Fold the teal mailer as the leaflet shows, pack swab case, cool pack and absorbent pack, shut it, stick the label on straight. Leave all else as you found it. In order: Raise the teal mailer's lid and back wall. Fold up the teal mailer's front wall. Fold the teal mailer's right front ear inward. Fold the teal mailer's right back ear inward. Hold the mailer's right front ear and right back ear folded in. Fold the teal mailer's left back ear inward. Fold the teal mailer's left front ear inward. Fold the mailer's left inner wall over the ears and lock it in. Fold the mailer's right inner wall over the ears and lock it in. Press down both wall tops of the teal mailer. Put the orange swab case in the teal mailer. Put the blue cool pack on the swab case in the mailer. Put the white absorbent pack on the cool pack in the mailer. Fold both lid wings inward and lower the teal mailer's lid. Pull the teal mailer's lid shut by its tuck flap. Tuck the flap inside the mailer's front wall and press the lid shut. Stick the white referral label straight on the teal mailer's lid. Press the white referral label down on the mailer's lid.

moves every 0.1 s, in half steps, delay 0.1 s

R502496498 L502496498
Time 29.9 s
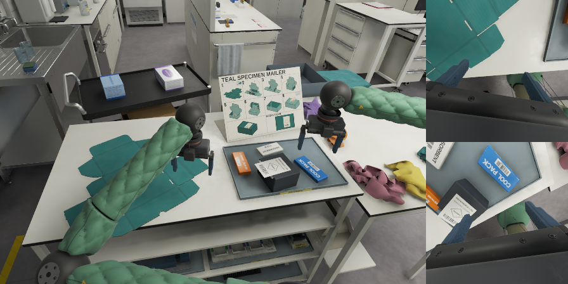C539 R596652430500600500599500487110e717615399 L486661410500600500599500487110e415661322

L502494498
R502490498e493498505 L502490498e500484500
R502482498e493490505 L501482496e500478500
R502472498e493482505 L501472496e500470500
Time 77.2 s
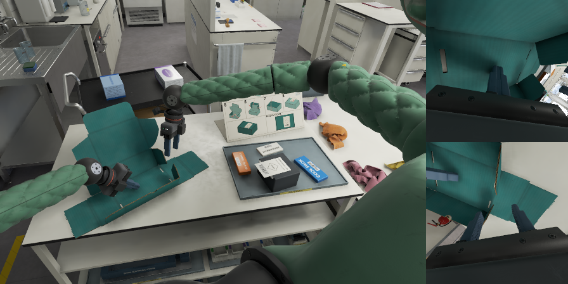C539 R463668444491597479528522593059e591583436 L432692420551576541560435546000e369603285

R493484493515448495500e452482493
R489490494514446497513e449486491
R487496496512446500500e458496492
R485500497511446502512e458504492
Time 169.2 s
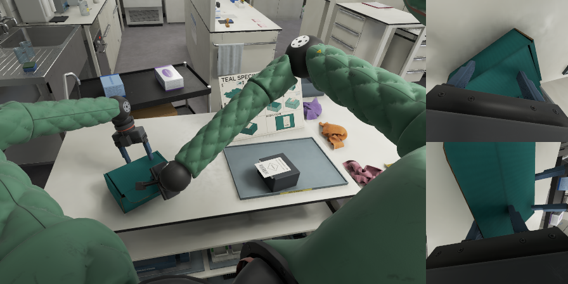C539 R454674407458574553454433558045e570568432 L434674436526595480595472491086e387571334

R565444500487516498500e551466513 L506500499501504516500e519506525
R558454526477530496500e555474512 L506502499503502516500e522496528
R544468549469540496500e553490510 L504508497503502514500
R533480559467544496500e544500508 L501512496500500512500
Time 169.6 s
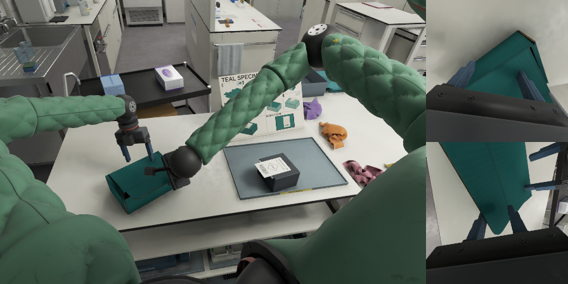C539 R466664408467580550462440571042e580561435 L434674437516597482598482487086e389568336

R529482568464546495500 L499516496500500512500
R527478570466546494500 L499510496500502510503
R529482566466546494500 L501490494499504504500
R530480563464548495500 L503464493500508498500
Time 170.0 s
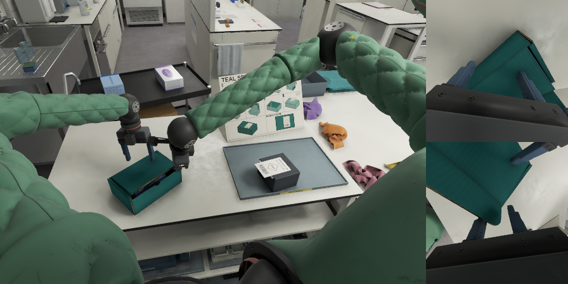C539 R472661421484592536486462591042e590560437 L434674437511598482598486487088e390566338

R530480560464548495500 L521452492507518495500
R527478558464548495497 L543454492517532495494e497484494
R518478554468546494500e506520501 L561470490526540497500e503492507
R508482553470548491496e488522500 L570484491530544498491
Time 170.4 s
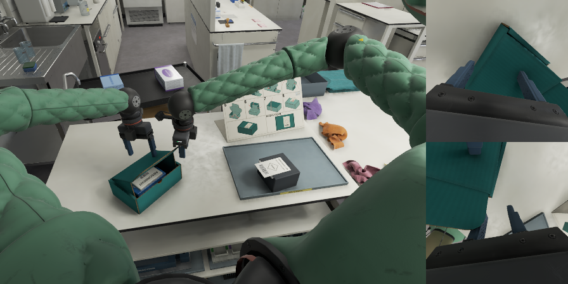C539 R477657434497599515517485597039e599563437 L439666437513598488594484471086e387562334

R493488548471548487500e459524498 L573496490533546500500
R477498539475546486500 L570500493533544500497
R467498533481542485500 L572498493534544498500
R464500523485536485497 L572496493534544498496e500512500
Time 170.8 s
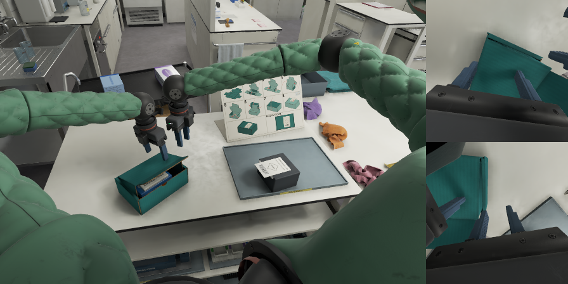C539 R475656443507600495548501588037e595566437 L453665435512599507580495440077e385561331

R463502517487530486500e422528486 L573494490532544498500
R455502529486534482500e397526481 L602490481540550505497
R512494498502498498500e487510498 L496496501502496510500
L489488506507498513503
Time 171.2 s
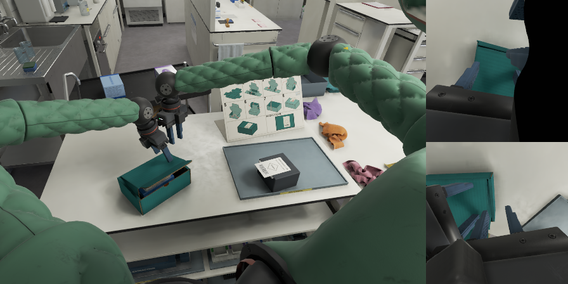C539 R467656447507599489559505581034e588569436 L460667434525596509570488430070e383566329

hold
R505502493499504492497
L496500499505500505500
R514496501 L491498504503500504468
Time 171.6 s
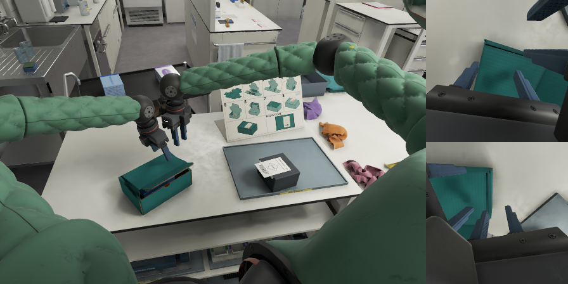C539 R473656443507599492553503585031e592568437 L456665436521597511572493431072e383563329

R541486502 L478492510
R563480500506492501505 L468486516498494498473
R568478493519476503500e547474503 L468484514490486492500
R554482486531464504506 L471486508483478485508e506526511
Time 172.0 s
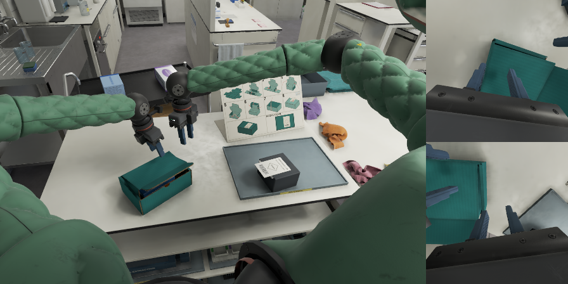C539 R481654443508600495550500587036e598567437 L451664439521597511573491433045e383563328

R537486483536460505500 L478488502478472482500
R528488485536456507507 L482488501476468480508
R527496483536456505500 L489498498476468478500
R523496483536458505506 L492494500476468478508
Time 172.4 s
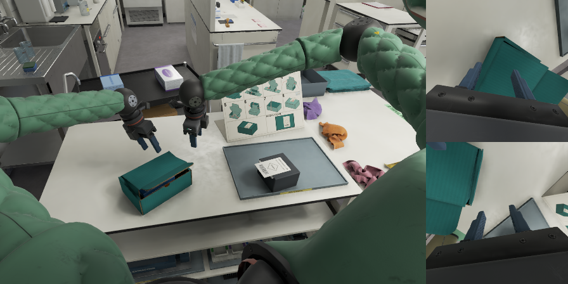C539 R489651440501598522523479595049e607557437 L446663439533595501583472451061e382566328

R520496478538456507500 L492490500476468478500
R518498474536456507506 L492488500476468478508e511526516
R514500469536456507500 L491490498476466478500
R510504466538456507506 L492492500474466479508
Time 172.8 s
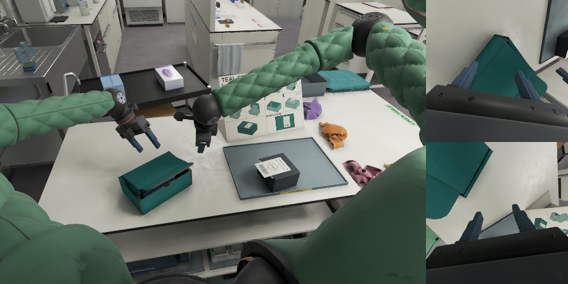C539 R492651436486589544495455589061e613554437 L444661439548588494585452478077e382571327

R505510460538458507500 L492500500474468479500
R500508459538458507507 L494502501476470478506
R500510457536456505500 L496512499477470478500
R500512455536456505506e502522500 L503528495483476483500e513542516
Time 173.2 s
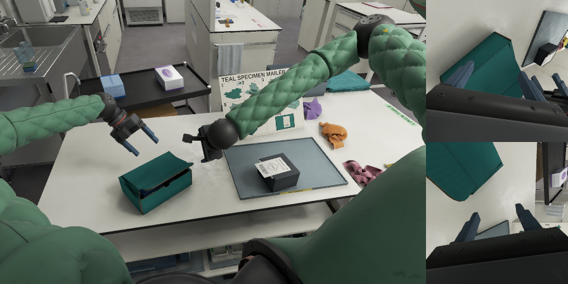C539 R492653428466573559474433569074e615555437 L442662440562578491578438507091e382576326

R499510453536456507500e500524500 L511540494
R499506462530466507500e496520501 L515534495
Re496512501 L509516496500500500500
hold
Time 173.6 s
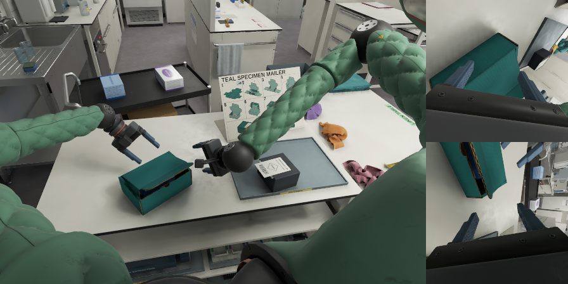C539 R492655420447558562461419543080e616559437 L443669439567573492573434516091e382581326

hold
R502498498
R492498489500500500495 L506498497498498500500
R475500476 L509496492496494499500
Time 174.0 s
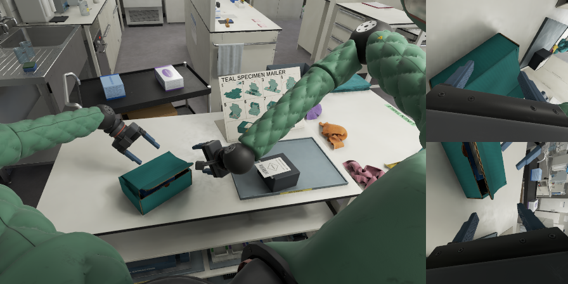C539 R491656420447558562461418543080e616559437 L443669439568573492573434517091e382582326

R459500465498498500500 L508496490495492497500
R452502462496498501495e441512501 L505496493497492496500
R452502462e437510500 L503496495499492496500
R454502462498498498495 L504496497500492498500
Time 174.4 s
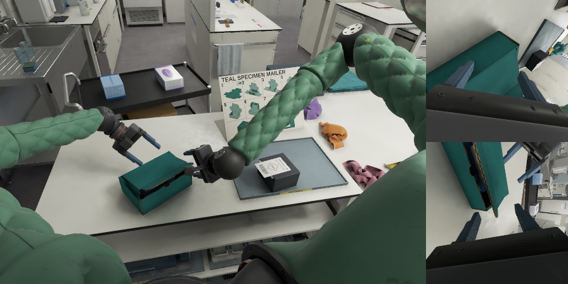C539 R483656413446559561461419544070e607561438 L444669438570571494571433523091e382582325

R456500461 L506496497500494498500
R456500461498498500495
R465500468e450512495
R483500483498500500495e475504499
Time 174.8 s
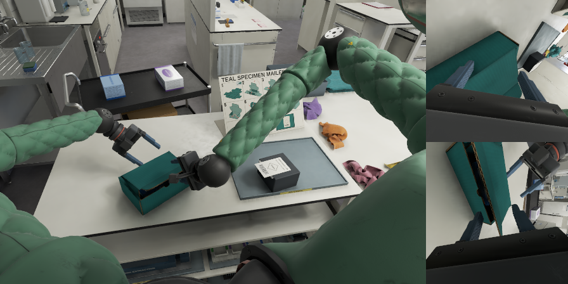C539 R473657406446560559460420544060e594564437 L445669437571570496569432525091e381583323

hold
R504498499500500500495
hold
R504496499500500500495
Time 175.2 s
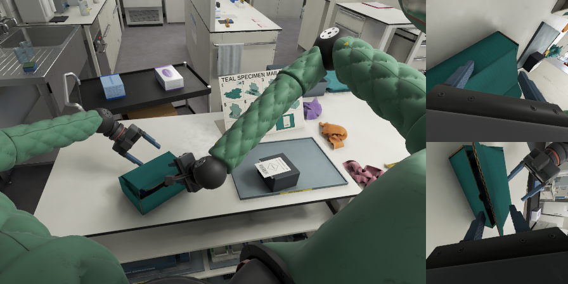C539 R471657405446560559460420545050e591564437 L445669437571570496569432525091e381583323

hold
R502496500500500500495
hold
R502498498500500500495
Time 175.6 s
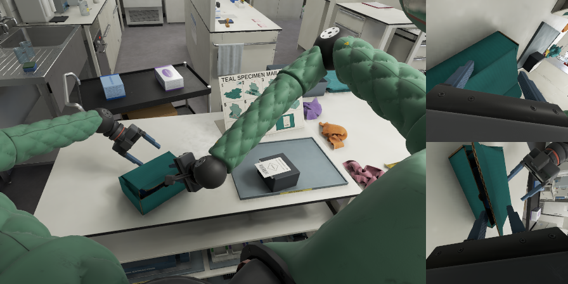C539 R471657405446560559459420545040e591564437 L445669437571570496569432525091e381583323

R504498497
R504498497500500500495
R504496499
R504496499500500500495
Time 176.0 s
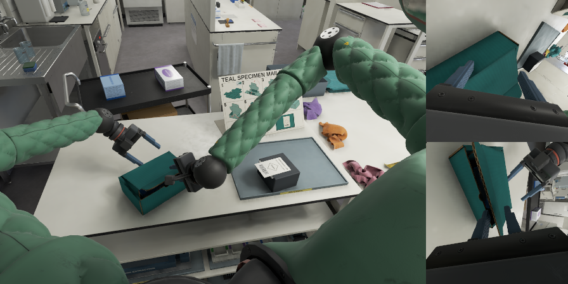C539 R471657405446561559459420545030e591564437 L445669437571570496569432525091e381583323

hold
R502498498500500502495
hold
R502498498500500500495
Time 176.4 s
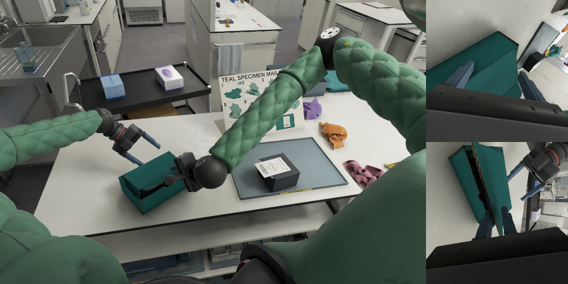C539 R472657405446560559460420545020e591564437 L445669437571570496569432525091e381583323

hold
R504496499502500500495
R504498499
R502498498500500500497
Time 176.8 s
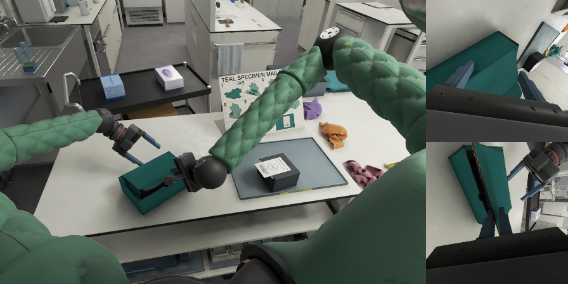C539 R472657405446560559459420544009e591564437 L445669437571570496569432525091e381583323

hold
R504496499500500500497
hold
R504498499
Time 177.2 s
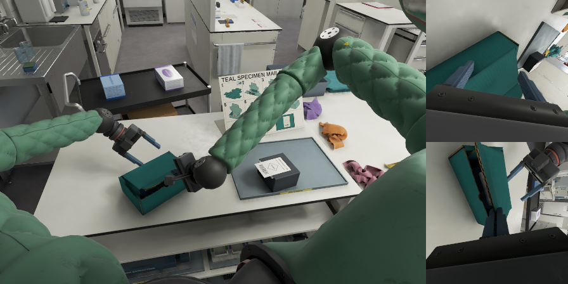C539 R471657405446560559459420544002e591564437 L445669437571570496569432525091e381583323

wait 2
R502498498500500500505 L502498500
hold
R502498500500500502500
R502494500503500504500
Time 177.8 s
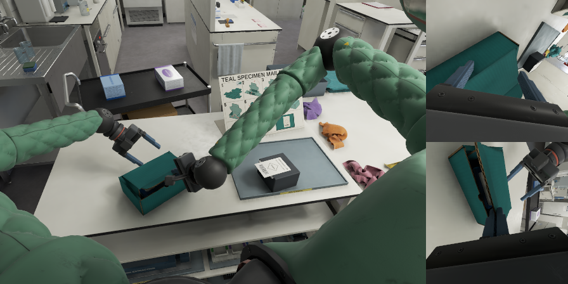C539 R472657405446560559459420544002e591564437 L445669437571570496569432525091e381583323

R502488500508500509500
R500480502515500513500
R497476505520500519500e498520500
R495472507525500524500e494522499 Le511516514
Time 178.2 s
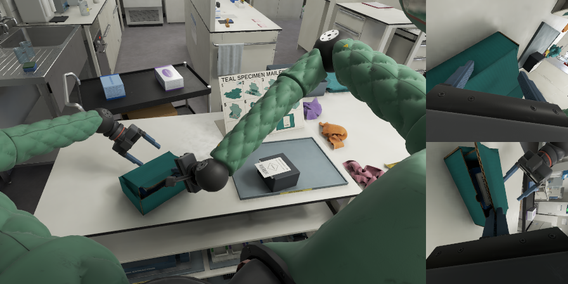C539 R471655405443554562464416540002e591566437 L445669437571570496569432525091e381583323

R492472510530500527500
R488472512530500529500
R487474515530500529500
R483474519532500529500e483530497
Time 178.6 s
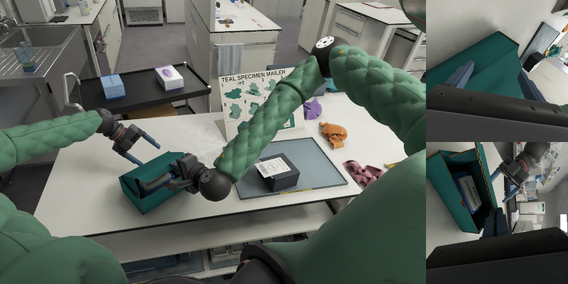C539 R469650407436532570479405523002e590571437 L445669437571570496569432525091e381583323

R483480519530500529500e477526496
R483482519532500529500e478540494
R483490517532500529500e499572494
R487492517530500529500e511588492
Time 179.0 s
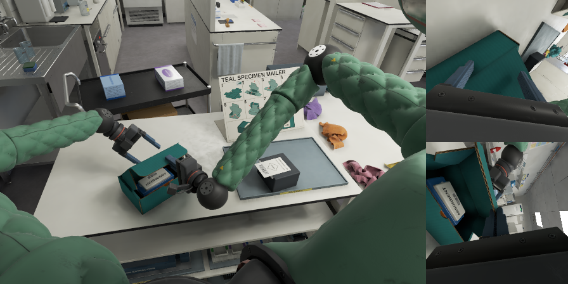C539 R465647412432504573498400503002e586577436 L444669437571571496569432525091e381584323

R492498514528500527500e512594488
R494502511527500525500e513594485
R495502507522500520500e512578486
R498502502517500515500e508562486
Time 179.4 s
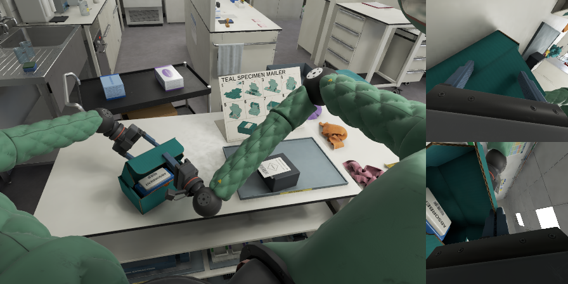C539 R462647415434477572516403484002e589594434 L445669438571571496569432525091e381583323

R500500500510502508500
hold
hold
hold
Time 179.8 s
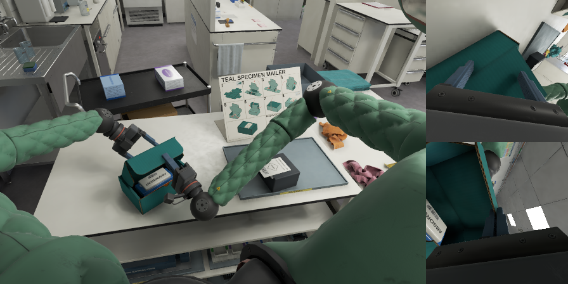C539 R462648415436468570522405476002e591602432 L444669437571571496569432525091e381583323

hold
R504496497500500502512
hold
hold
R502498500
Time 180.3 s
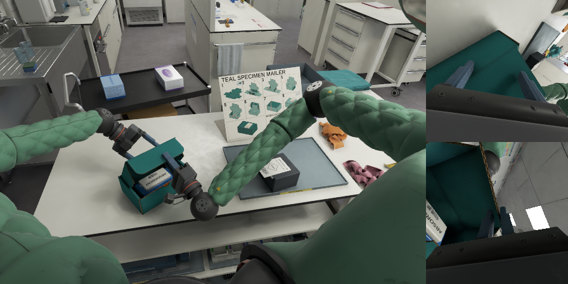C539 R462648415436468570522405476014e591602432 L445669437571571496569432525091e381583323

R502500500500500500505 L504496497500500500497
R500510502497500496500
R498520502492500491510 L502498500500500502500
R498524502483500485500
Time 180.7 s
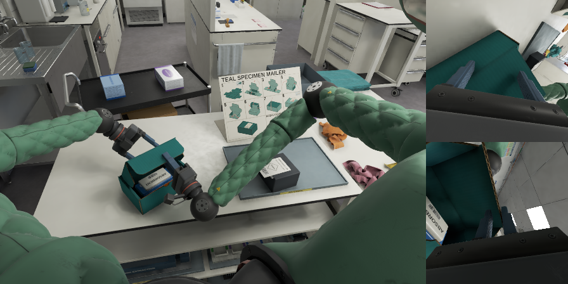C539 R462650415435471571519404479030e591603432 L444669437570571496569432525088e381583323

R500522502478500480510
R500520502475500476500e511484506 L504496497
R500522502473500475504e509480506 L504496497498502502500
R500524502470500473500e507476507 L503498495498504502500
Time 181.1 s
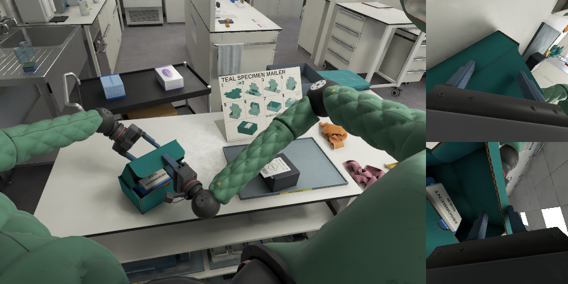C539 R461654416433490574506400493045e593602433 L444669438570571496570433524088e381583323

R502526500469500473500e507476507 L506500497499506504500
R504526497469500473500 L505500495499506504500
R505524495470500473500 L505498495499508506500
R507520495470500473500 L505498495499508506500
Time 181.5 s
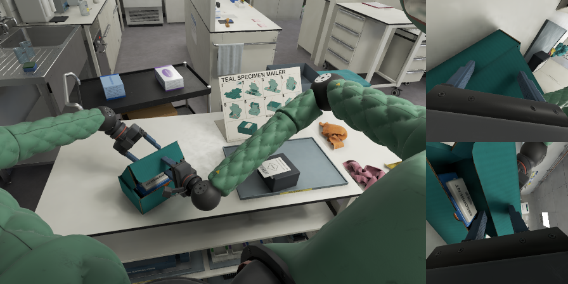C539 R462660415434518573488402514045e595597434 L445670437568573493573435522088e382582325

R509516492470498471500e499462506 L507498495499508506500
R510516490470498471500e495456507 L507500495500508508500
R510512490472500473500 L507500493501510508500
R509508492481500483500 L505498495501506506500
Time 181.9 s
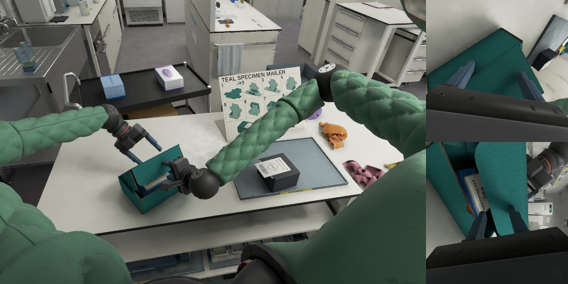C539 R463663414439544566470410533045e596590435 L445670437563577489578439517088e383580327

L505498495498502502500
hold
hold
R505508493490500490500 L505500493500508510500
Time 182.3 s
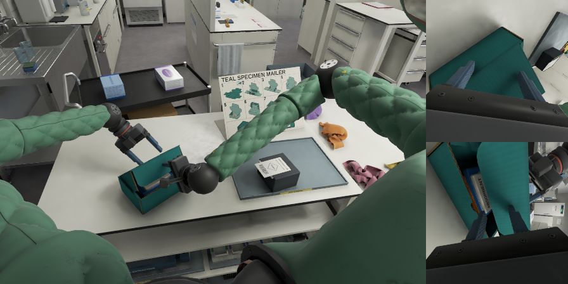C539 R464664413441551563466414538045e597587436 L445670436561578488579441515088e383579328

R510518486480498479500 L504504491502514520500e520480533
R511524484475498476500 L506504491501516524500
R512526486475500476500 L507506493500512522500
R510524488480500481500 L507506493500510520500
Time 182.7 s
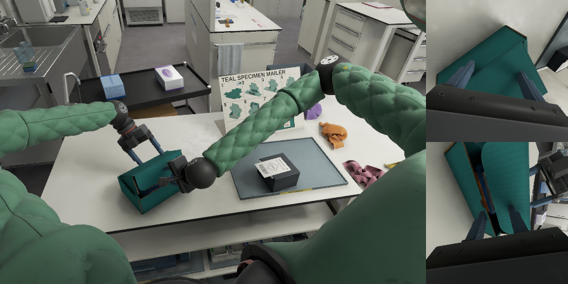C539 R466668410448565555456424548044e596584436 L446671435549586484587451507088e385575331

R508522490485500487500e488488500 L507506493501508518500
R507524493492500491500e492502500 L507506495501506518500
R509522492e496512499 L507508495501506518500
R512512490e502512500 L507508495499506518500
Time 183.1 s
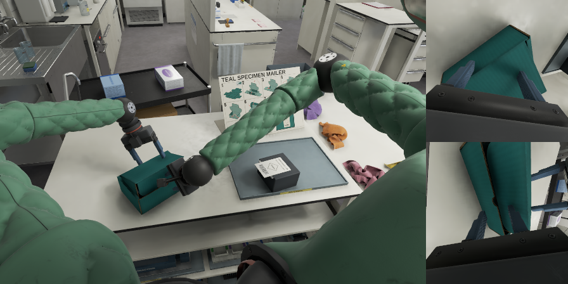C539 R467673408454574549450433554044e594582436 L446672435537591483593463502088e387570334

R514498489 L507508495499504518500
R509490492 L505508495501502514500
R506494497
hold
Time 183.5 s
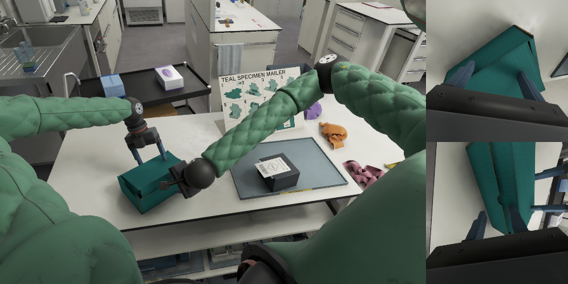C539 R469673407455574549449433554044e595583436 L447674434528594482596472499088e389566337

hold
hold
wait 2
R506498499
hold
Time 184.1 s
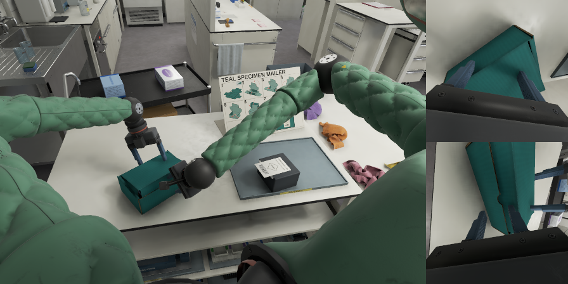C539 R469673407455574549449433554044e595583436 L447674434528594482596472499088e389566337

hold
hold
R527474491 L502504500501504508500
R554452484500502500500 L502506502501506516500
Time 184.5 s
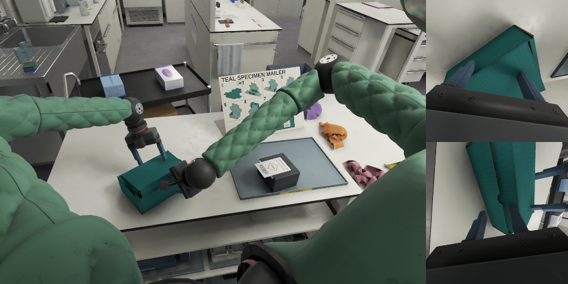C539 R470673407455574549449433554044e595583436 L447674434528594482596472499088e389566337

R573448490502516502500e546478506 L504506501502506520500
R576462504502534502500e531494502 L504504501501502518500
R570476515504546499500 L502506500501500514500
R561486521504552497500 L502506500500500512500
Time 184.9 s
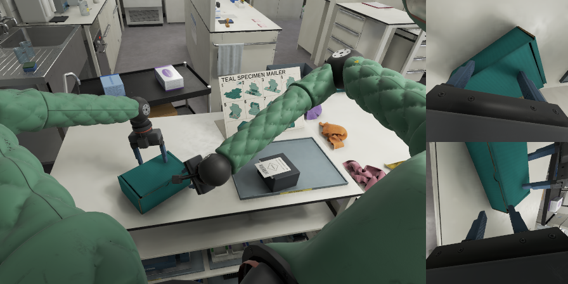C539 R484664406462573556459432561044e603579437 L447675434516597482598483495088e392563340

R557492522506554497500 L502506500500500510500
R559494521506556499500e495528497 L502502500500500508500e523498522
R561492521506556499500e497530496 L500480500500502502500
R563492521506556499500e499530496 L500456498502500498494
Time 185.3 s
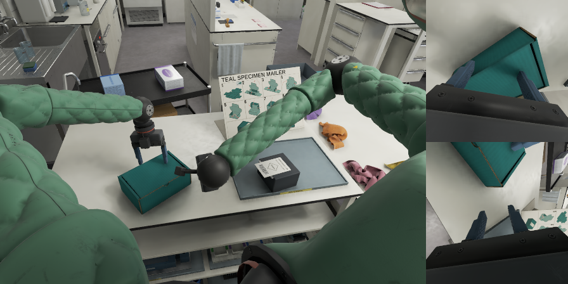C539 R496663411487572569483430570044e604584437 L447675435511598482599487495088e394561342

R563492519506554499500e500516498 L489440486497490496500
R562490517506554499497e488488500 L478440472493478497481
R560490515506554497500e481458506 L468458459490466500500
R560490515504556497500e476448504 L460474449489456504487
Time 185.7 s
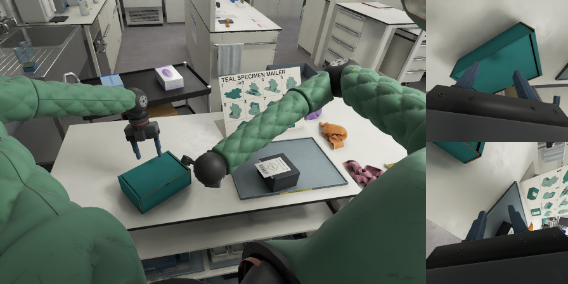C539 R510662415518569570512428568041e602583437 L443664430516597480599485509069e388554335

R558490516504554499500e482448503 L459480447487452507500
R559490513506554499500e486452503 L461482446485452507487
R561492513506556499500e488450502 L459482447485452507500
R559492513504554499500e492448501 L462480448485454507487
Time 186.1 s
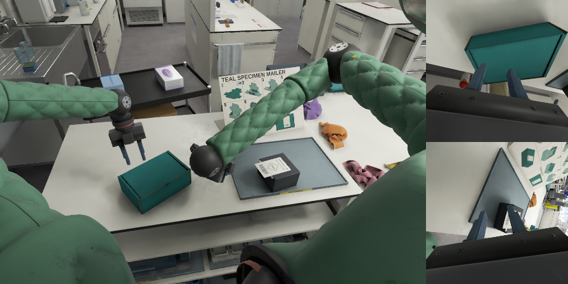C539 R520660418541566562533425558041e600575437 L435661421519596477592491539043e384551328

R561492513504554499500e494446499 L459480447485452507500e471518455
R561492511504554497500e496446499 L462480450487454507500e468532451
R559492509504554497500e496446499 L477490464491470504500e483526473
R557500510504552499500e497448496 Le501512506
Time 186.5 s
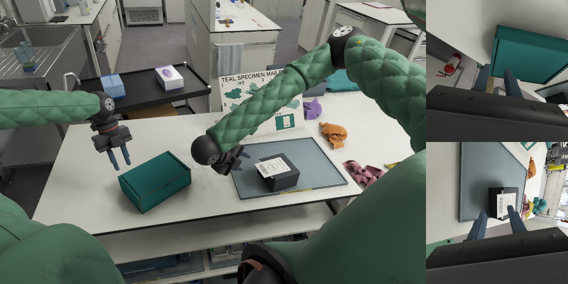C539 R532659421563564544551423539041e600563437 L426658410522594475574500567030e377551316

R558526514504540499500e500474498
R554548514502526500500e504504501
R532538508500512500500
R512514500
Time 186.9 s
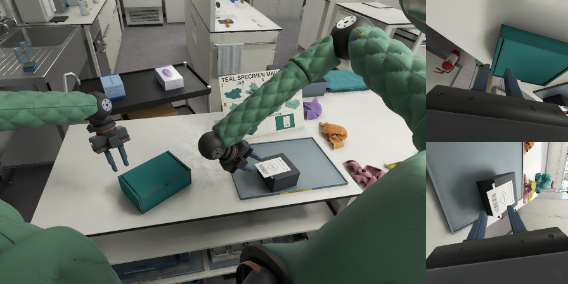C539 R543665423572563528559422523041e601556437 L426658410523594474573501568030e376551315

hold
L499496496
hold
R502498500
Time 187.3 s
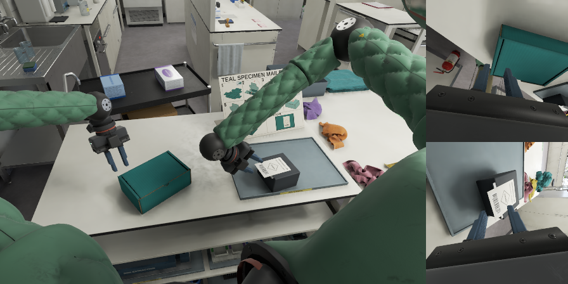C539 R543666423573563528559422523041e601557437 L426658410523594475573501568030e376551314

R509502502
R515508505
R522514506
R523516506
